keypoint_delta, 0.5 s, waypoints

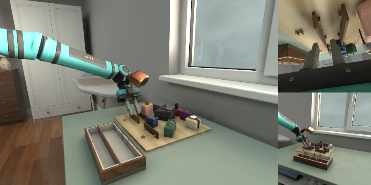R -28 250 666, 31 73 -60, 89 0 46, 26. Camera 297, -1 23 97, 100 3 0

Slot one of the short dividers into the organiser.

R499510499502500501501500502
